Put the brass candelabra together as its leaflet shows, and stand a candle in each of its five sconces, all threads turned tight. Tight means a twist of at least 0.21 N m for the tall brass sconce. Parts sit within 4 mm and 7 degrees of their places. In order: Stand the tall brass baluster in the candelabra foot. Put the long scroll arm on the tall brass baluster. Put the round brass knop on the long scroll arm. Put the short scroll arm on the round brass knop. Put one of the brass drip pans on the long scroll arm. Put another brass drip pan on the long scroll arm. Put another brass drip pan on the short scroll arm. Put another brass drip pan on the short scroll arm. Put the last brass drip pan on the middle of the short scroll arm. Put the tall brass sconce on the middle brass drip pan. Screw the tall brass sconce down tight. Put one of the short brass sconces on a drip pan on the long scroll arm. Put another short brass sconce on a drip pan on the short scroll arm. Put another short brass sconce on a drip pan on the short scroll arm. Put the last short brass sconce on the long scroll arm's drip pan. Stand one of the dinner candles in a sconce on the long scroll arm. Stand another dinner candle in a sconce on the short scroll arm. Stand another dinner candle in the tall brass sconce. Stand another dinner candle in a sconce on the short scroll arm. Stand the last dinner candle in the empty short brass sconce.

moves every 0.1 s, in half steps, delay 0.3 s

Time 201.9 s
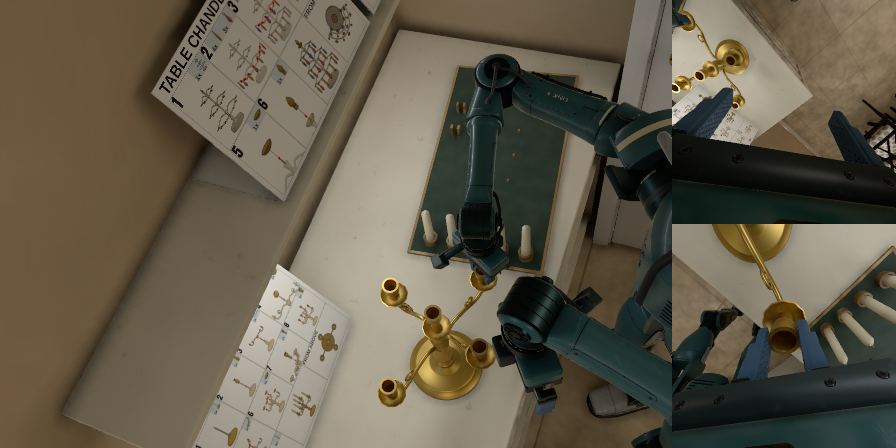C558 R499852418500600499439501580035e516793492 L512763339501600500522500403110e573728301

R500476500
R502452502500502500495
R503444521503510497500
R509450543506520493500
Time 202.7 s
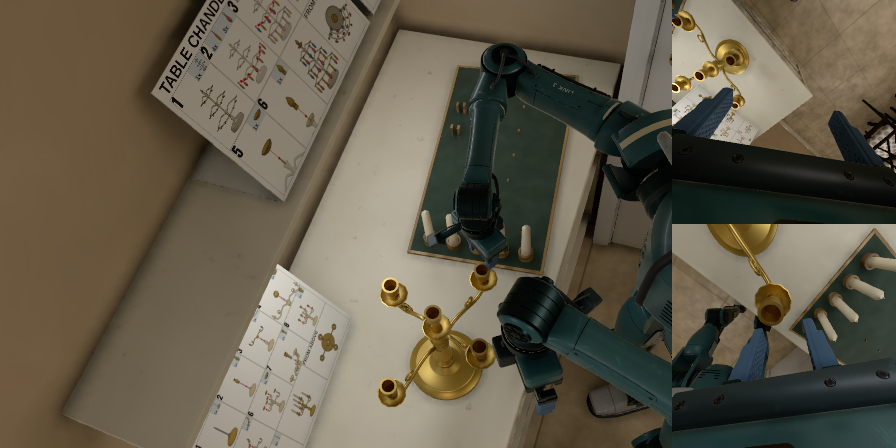C558 R500841423502600501446501584043e518789495 L512763339501600500522500403110e573728301

R520570584504542482500
R517566563503532486500
R513552542502520492500
R509540523501510496500
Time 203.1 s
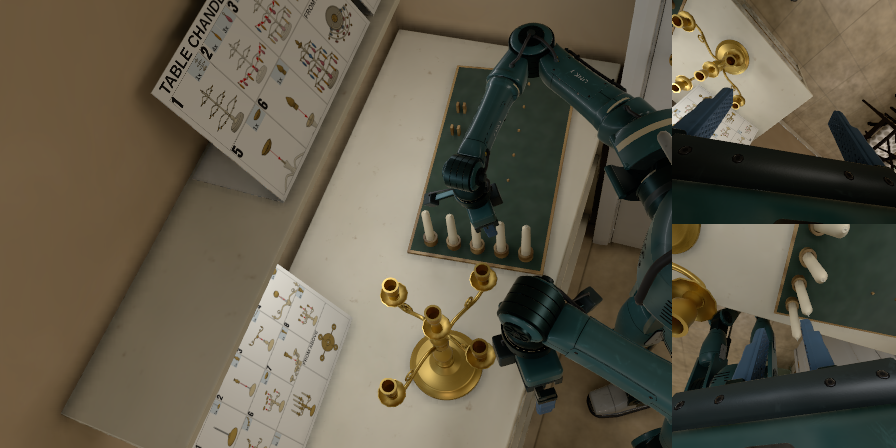C558 R505850445518598502480501598038e533793509 L512763339501600500522500403110e573728301

R504522509
R502506502500502500500
R500500500
hold
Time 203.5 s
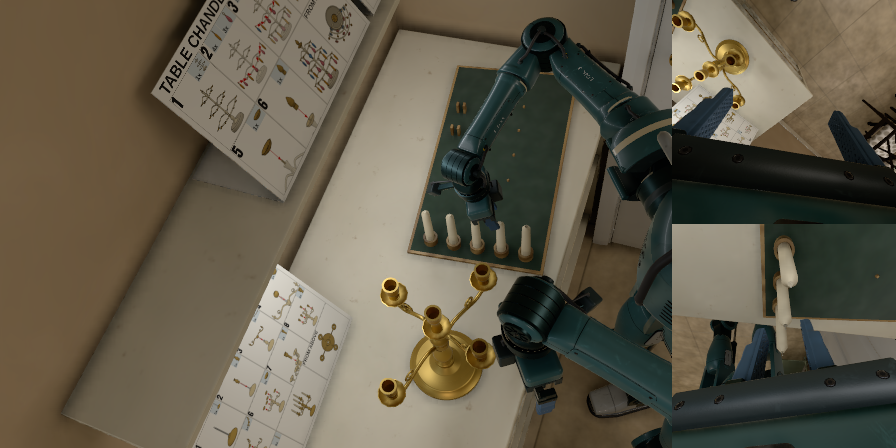C558 R508862455525597499498501600038e541795513 L512763339501600500522500403110e573728301

R500502500
R504516499
R509532498502498500500
R511542498
R511544498
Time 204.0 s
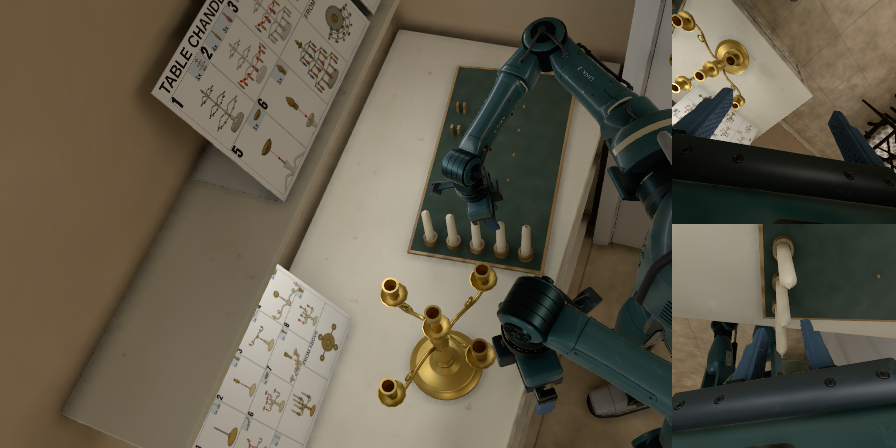C558 R508863456525597499499501600038e541795513 L512763339501600500522500403110e573728301

R508536500
R508526500
R506518499
R504514499
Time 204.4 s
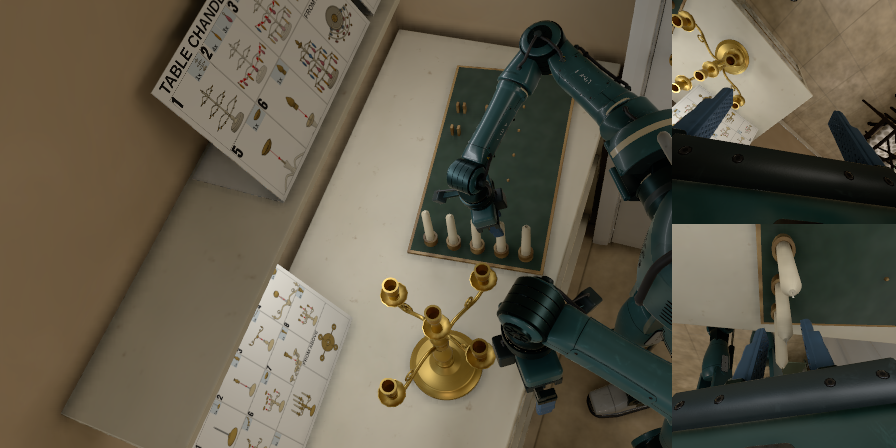C558 R510872455525597500498500600038e540797513 L512763339501600500522500403110e573728301

R502512500
R502510500
R502506500
hold
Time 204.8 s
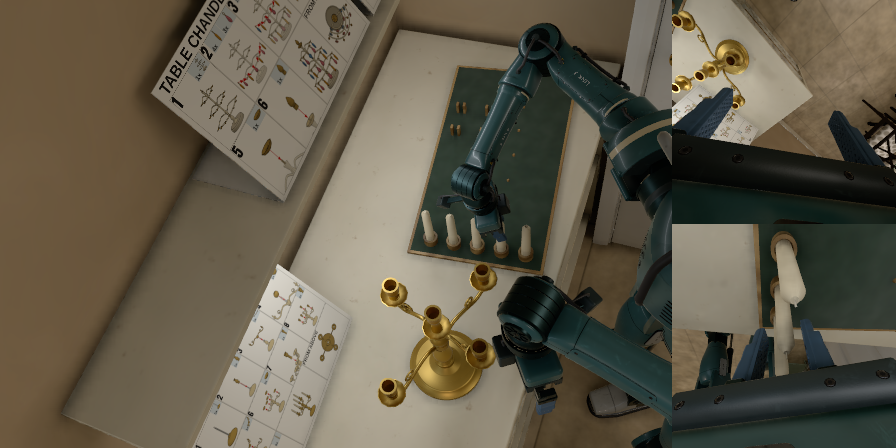C558 R511876455525597500498501600038e540798512 L512763339501600500522500403110e573728301

hold
R500500500500500500462
hold
hold
hold
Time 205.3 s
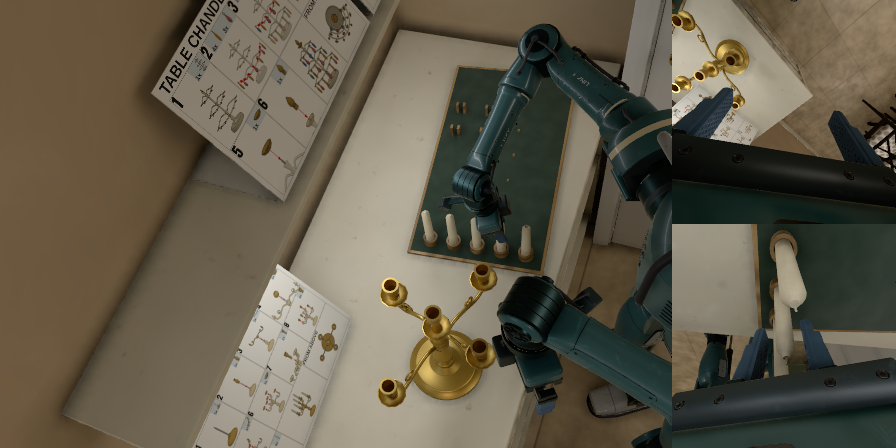C558 R512878455525597500498501600038e540799512 L512763339501600500522500403110e573728301

hold
hold
hold
hold
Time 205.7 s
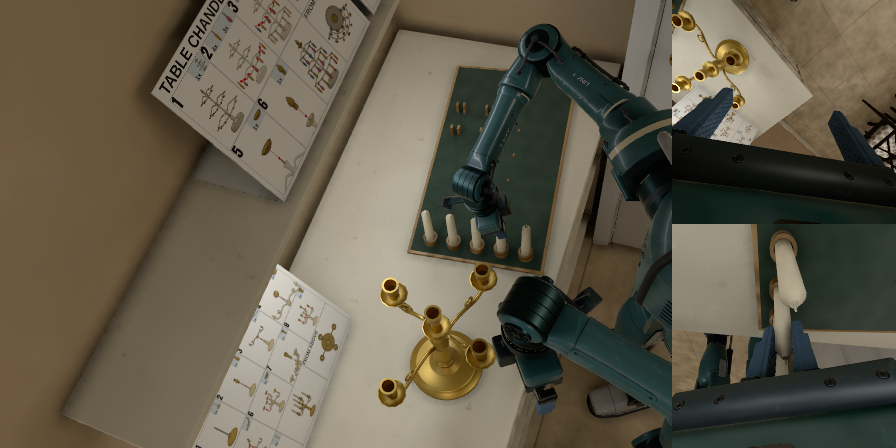C558 R512878455525597500498501600017e540799512 L512763339501600500522500403110e573728301

R500478500
R500452500
R498430500500502500500
R497416497
R490398492500506498500
R481386485500510498500e487476495 Le500502500
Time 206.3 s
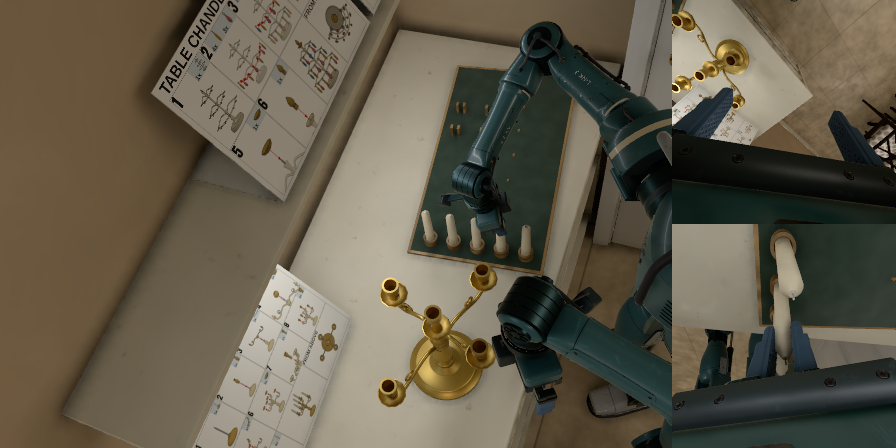C558 R512873455525597500498501600017e541797513 L512763339501600500522499403110e573728301

R468384478500514498500e474472486
R458386470500520500500
R449392462500526500500
R441400454500530500500
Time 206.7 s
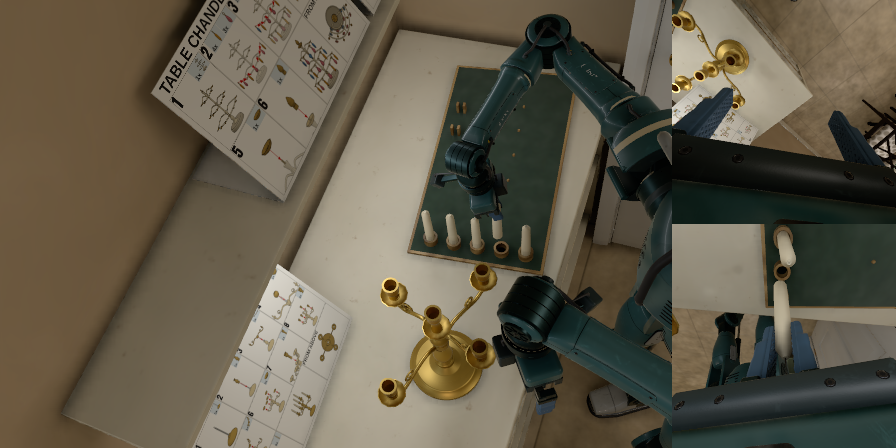C558 R509851454525597499503501600017e542793514 L512763339501600500522499403110e573728301

R433408444500536498500
R427416434500540500500
R424426428500542500500e437458433
R425436422500546500500
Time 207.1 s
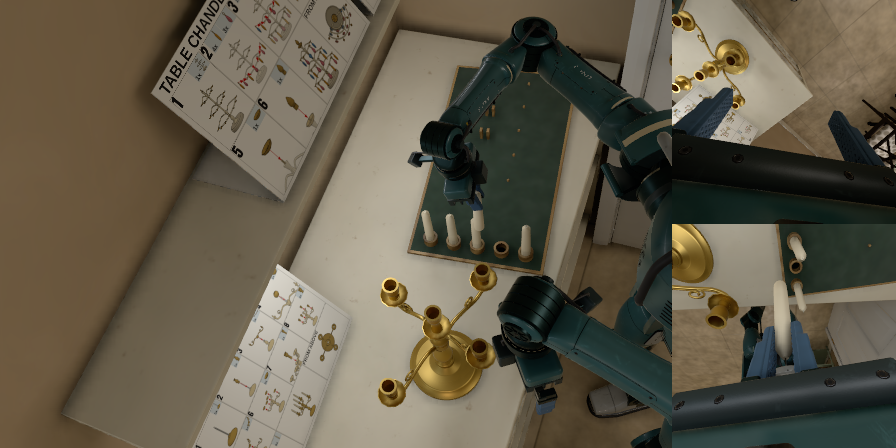C558 R499827446524597494521501598017e531787507 L512763339501600500522499403110e573728301

R425446413500548502500
R424454407500550502500
R426466399500552502500
R430476394500554502500
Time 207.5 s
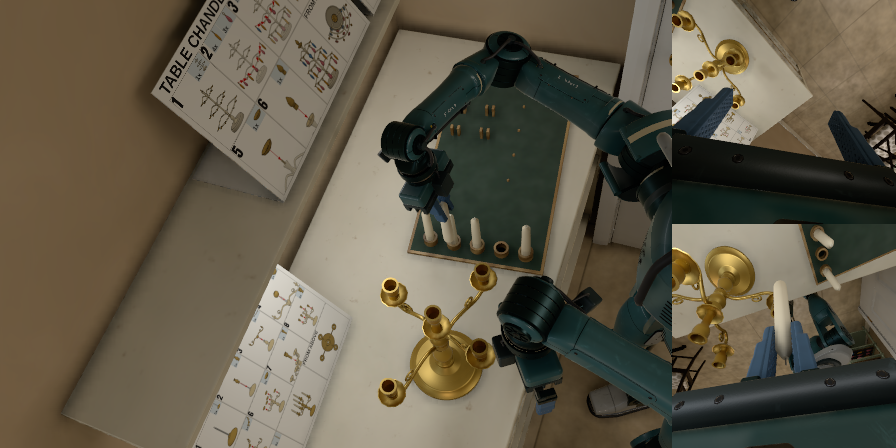C558 R485812432523597488547500588017e517779492 L512763339501600500522499403110e573728301

R434484391500556502500
R439494388500556502500
R444506383500554502500
R451516382500554502500
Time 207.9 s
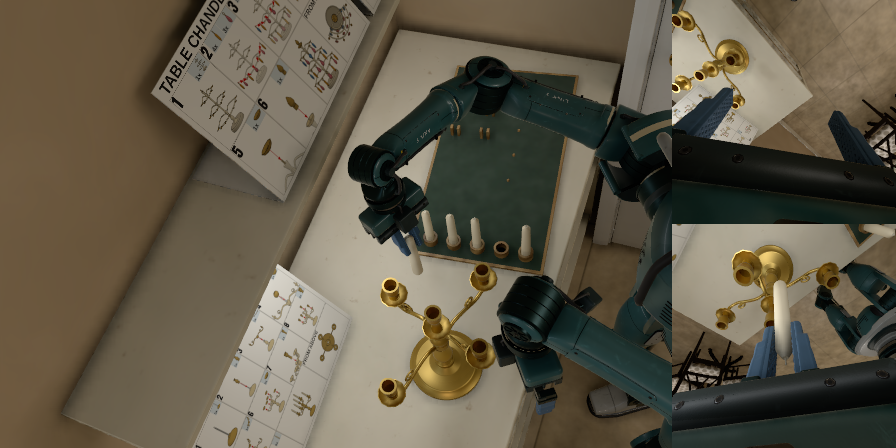C558 R469802411517597480577500564017e507772472 L512763339501600500522499403110e573728301

R458530384500552502500
R465544390500548502500
R473558410500538502500
R481562436500526502500
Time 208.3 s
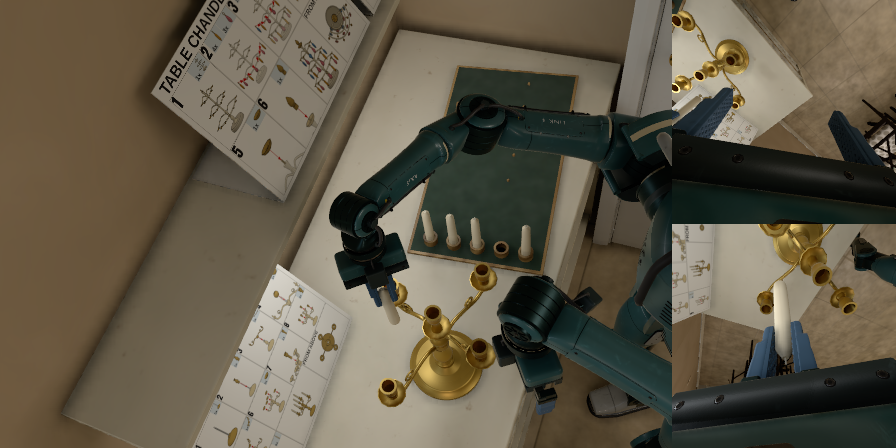C558 R455802383506597475597500523017e503769448 L512763339501600500522499403110e573728301

R489556465500516502500
R495544485
R497524495
R498508500
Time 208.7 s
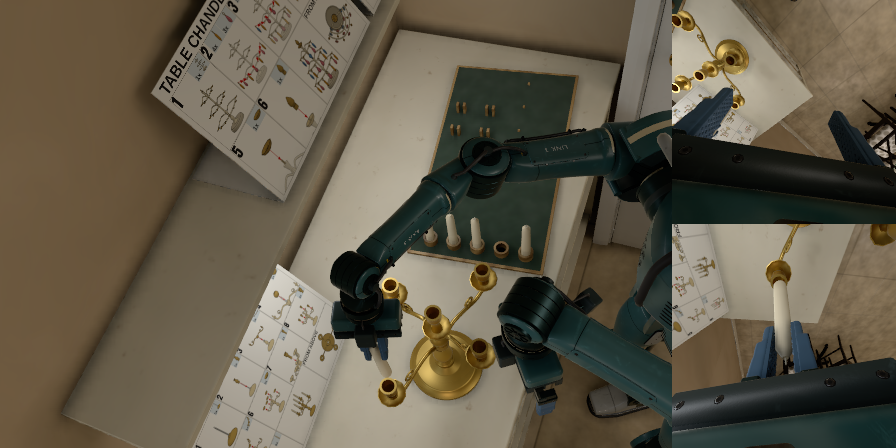C558 R450813363498597474600500494017e503773430 L512763339501600500522499403110e573728301

R500502500
hold
hold
R502504500502500500500
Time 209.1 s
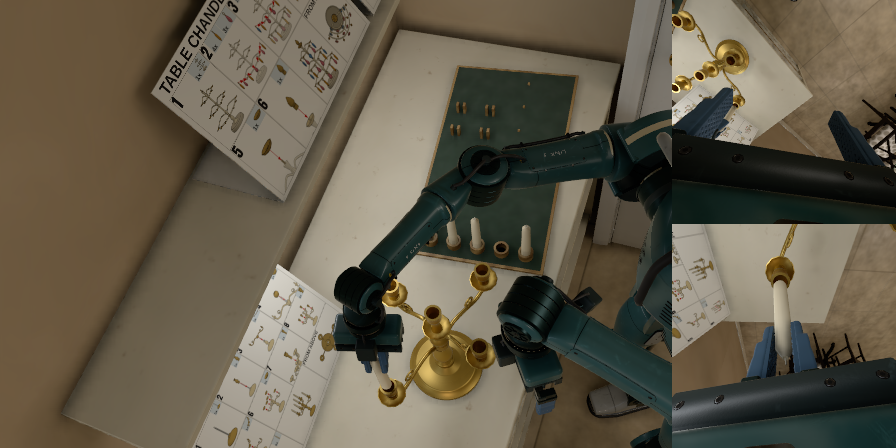C558 R449819361497597474600501491017e502776429 L512763339501600500522499403110e573728301

R504508501
R502510500
R500510500
R500510500
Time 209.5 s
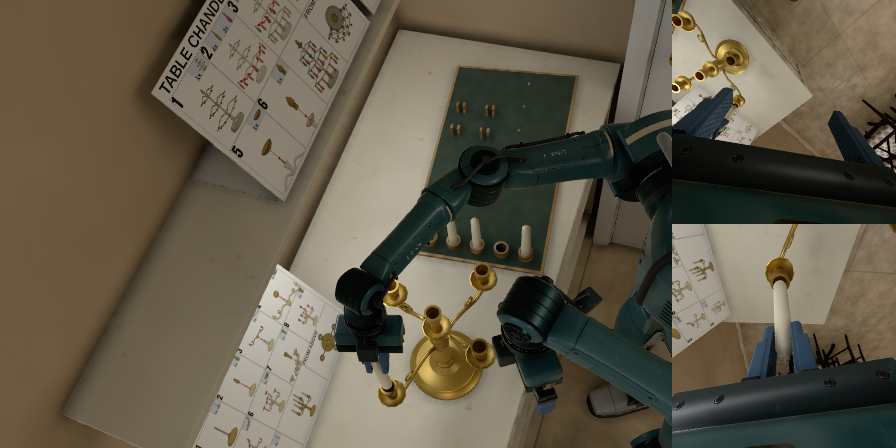C558 R450819361497597475600501491017e502776429 L512763339501600500522500403110e573728301

R500510500
R500510500
R500510500
R500510500
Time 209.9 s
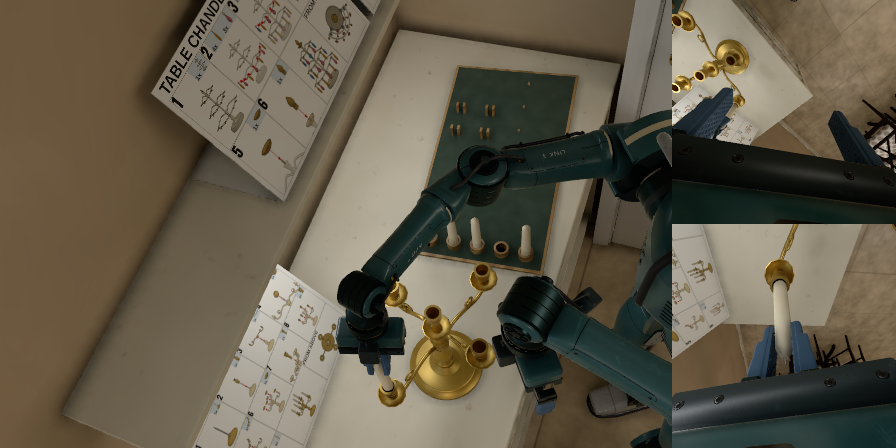C558 R450822361497597475600501491017e502777430 L512763339501600500522500403110e573728301

R500510500
R500510500
R500510500
R500510500
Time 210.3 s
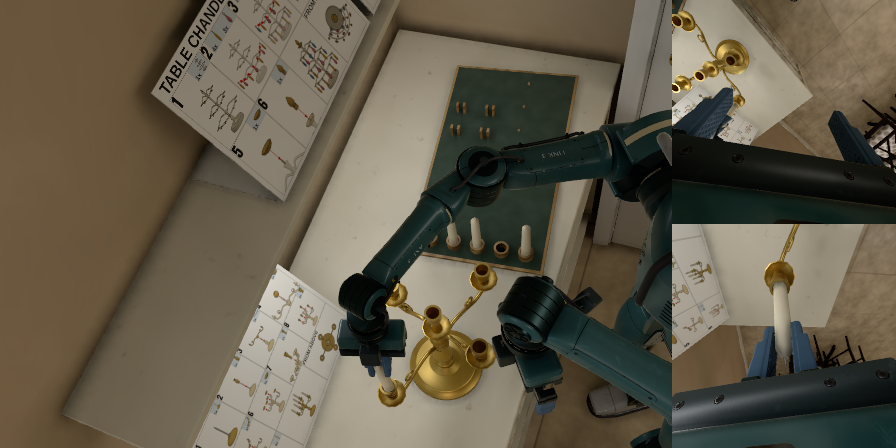C558 R450824361497597475600501491017e502778430 L512763339501600500522500403110e573728301

R500510500
R500510500
R500508500
R500504500
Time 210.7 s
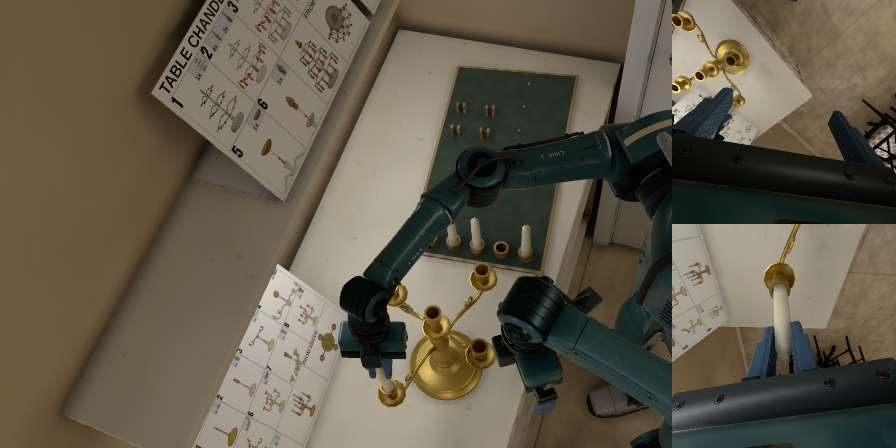C558 R450826361497597475600501491017e501779431 L512763339501600500522500403110e573728301

R500502500
hold
hold
R500500500500500498513
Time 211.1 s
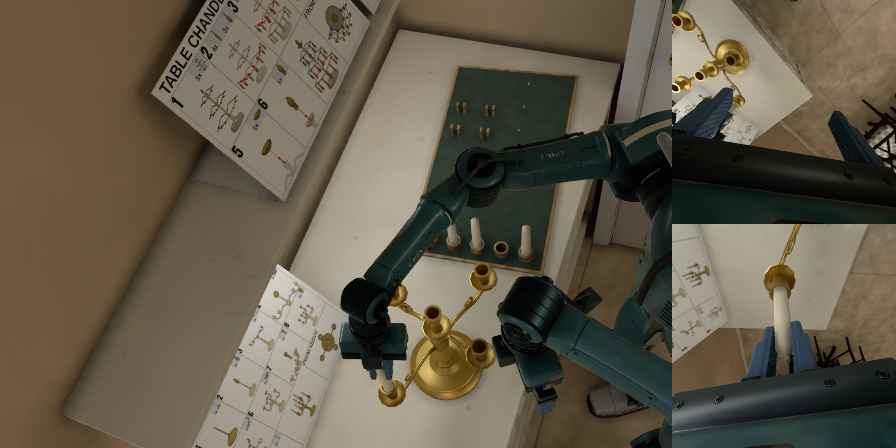C558 R450828361497597475600501491017e501780431 L512763339501600500522500403110e573728301

hold
hold
hold
hold
hold
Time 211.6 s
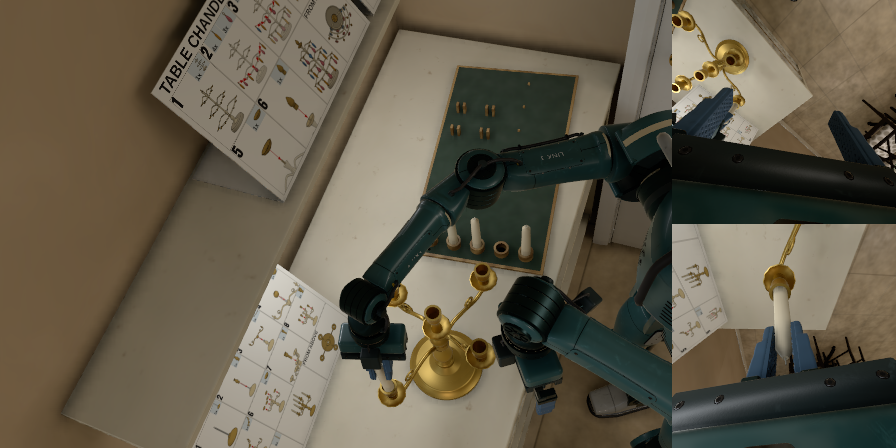C558 R450828361497597475600500491017e501780430 L512763339501600500522500403110e573728301

hold
hold
R500496502
R501476506
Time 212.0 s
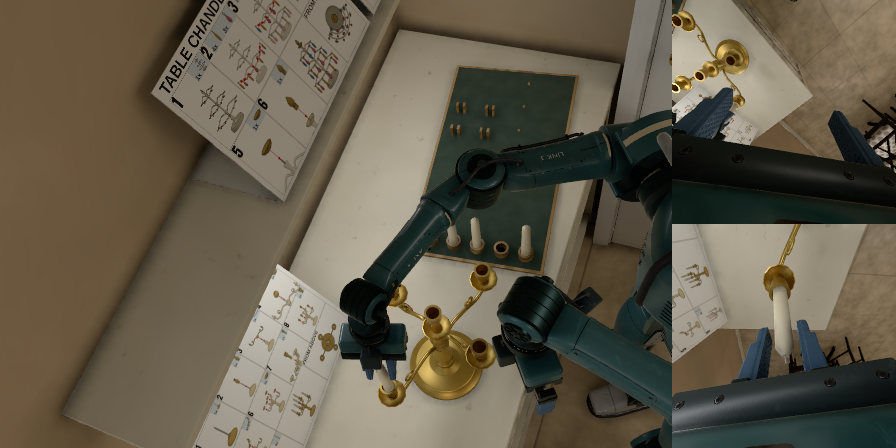C558 R450828361497597475600500491030e501780430 L512763339501600500522500403110e573728301

R503452513
R513436523500496502500
R527434537498490502508
R542456561494480499500
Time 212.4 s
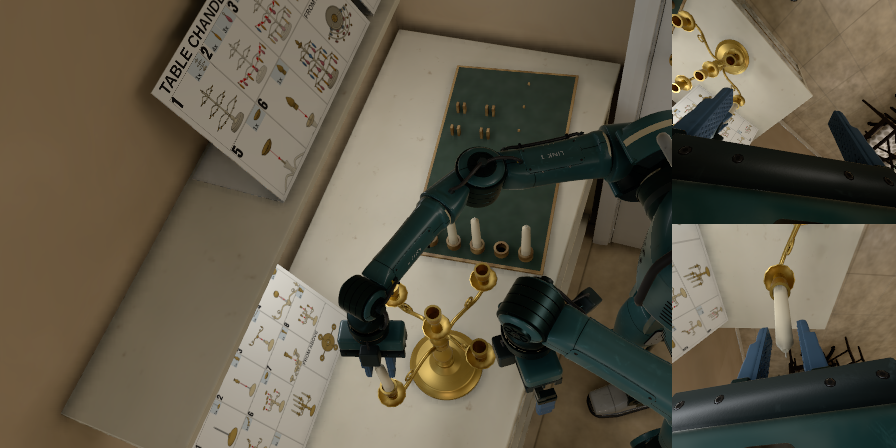C558 R450824362497597475600500491030e501779431 L512763339501600500522500403110e573728301

R557482583494474499500
R567508595492470498500e513506634
R573524596492468498500
R575536597493468496500
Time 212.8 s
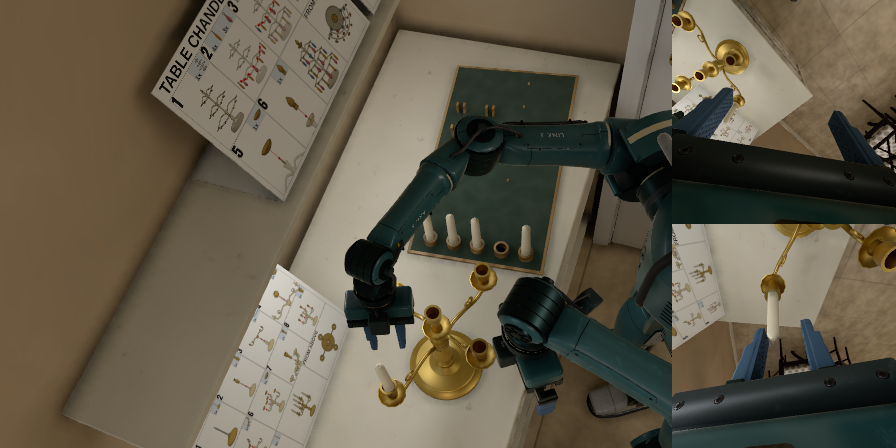C558 R457813372499596472600501502038e502773443 L512763339501600500522500403110e573728301

R573544594493468496500
R571550594493468496500
R571554594493468494500
R572556592493468494500
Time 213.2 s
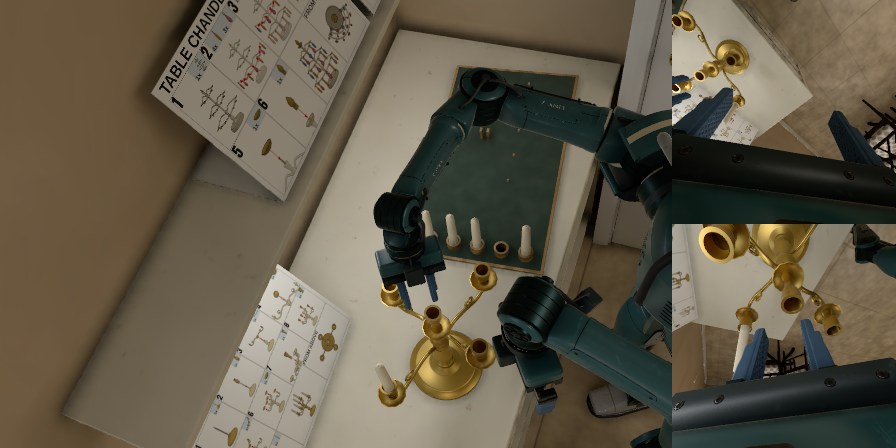C558 R470817391506595468598501522038e506777472 L512763339501600500522500403110e573728301

R570560591493468494500
R570562591493470494500
R568562589495470495500
R568564589495470495500
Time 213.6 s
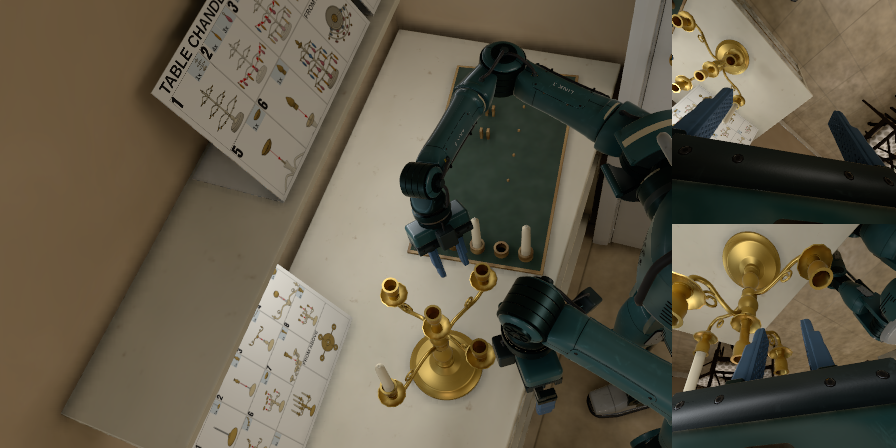C558 R486828411516592465590501544038e517786494 L512763339501600500522500403110e573728301

R569566587495472495500
R567568585495472493500
R564570582495472493500
R556566570497476495500
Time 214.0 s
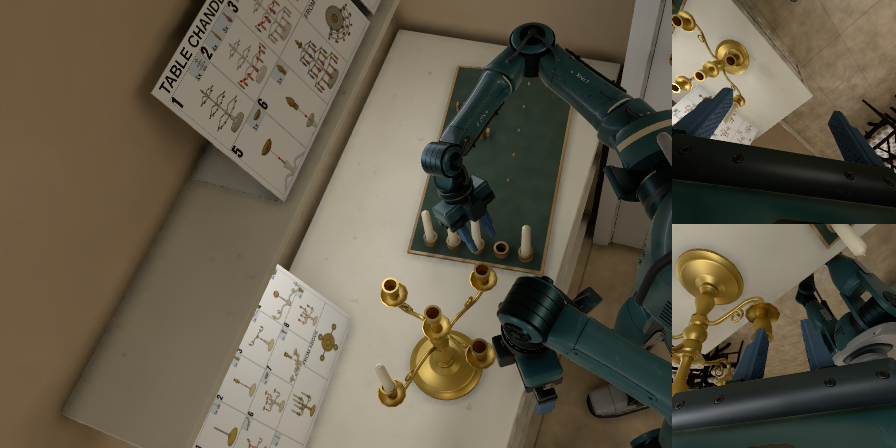C558 R502844434528590466576501565038e534793509 L512763339501600500522500403110e573728301

R548558558499480496500
R536546541498486498500
R521534523498492498500
R510518510
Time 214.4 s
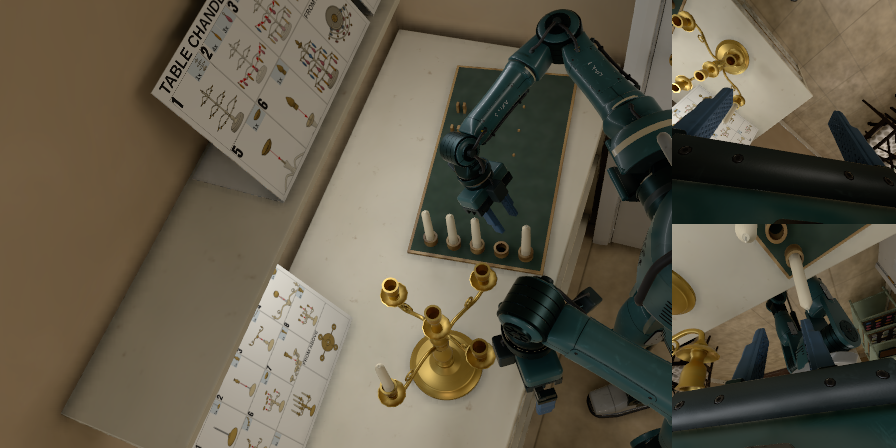C558 R514857449537588469564501577038e548795516 L512763339501600500522500403110e573728301

R502506502
hold
hold
R508516494
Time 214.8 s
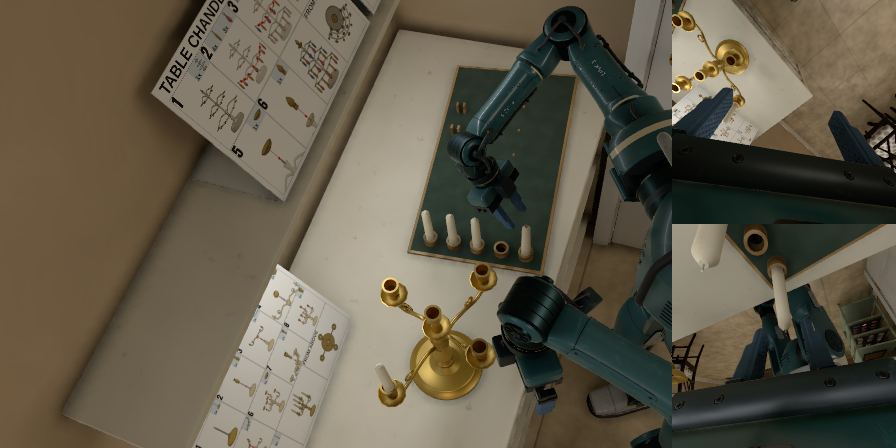C558 R520865455541587471558500581038e553795518 L512763339501600500522500403110e573728301

R513532489502500502500
R518540486
R520540486500498500500
R517532489
R510524492
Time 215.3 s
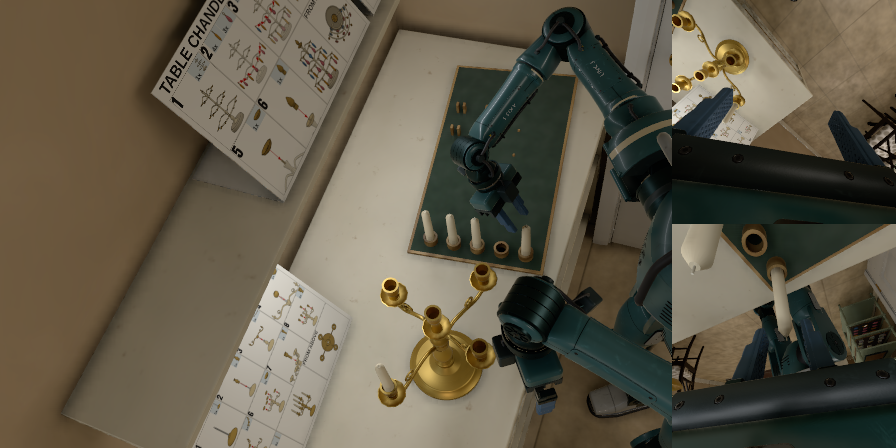C558 R521867454540587471558500581038e552796518 L512763339501600500522500403110e573728301

R508516494
R505512495
R505510497
R504508499
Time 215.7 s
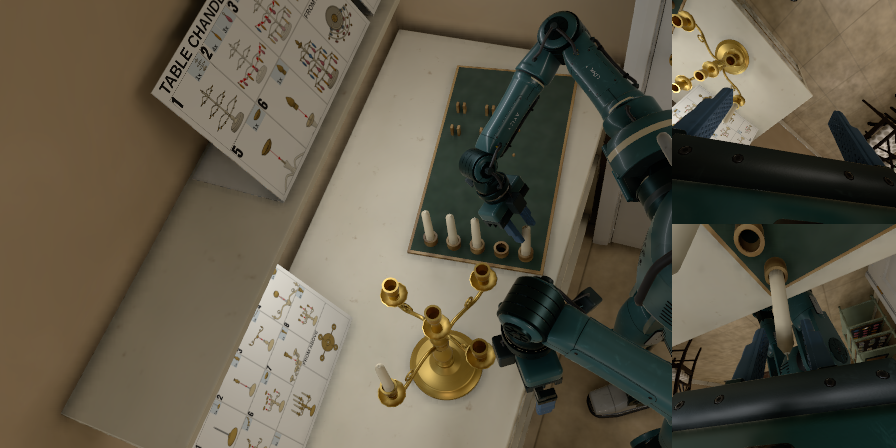C558 R525875451540587472557500582038e550797517 L512763339501600500522499403110e573728301

R502504498
R500502498
hold
R500500500500500500462
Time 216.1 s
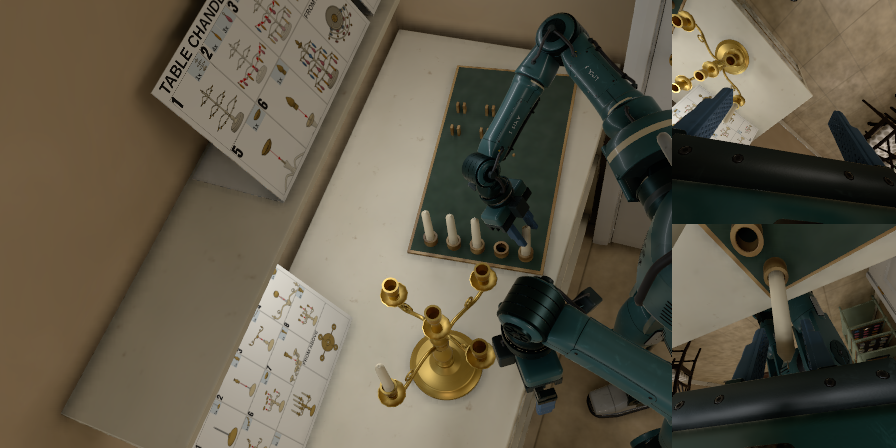C558 R526878451540587472557500582038e550797517 L512763339501600500522499403110e573728301

hold
hold
hold
hold
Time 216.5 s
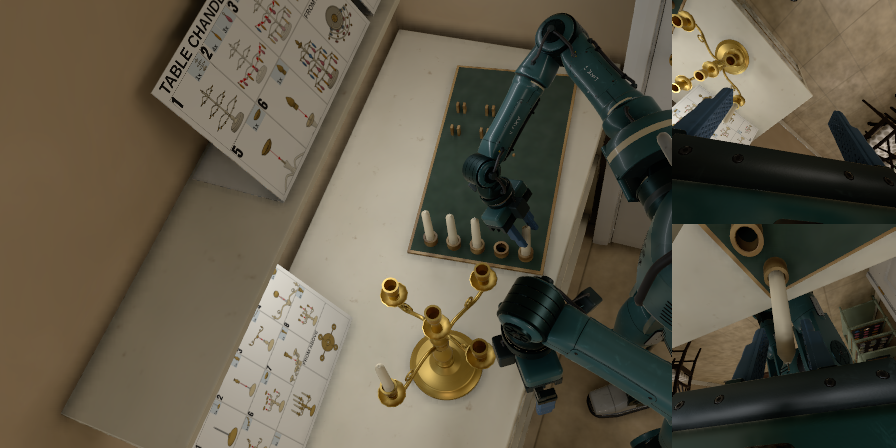C558 R526878450540587472557500582035e549798517 L512763339501600500522500403110e573728301

hold
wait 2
R500480500
R498456500500502500500
R493436494500504500500
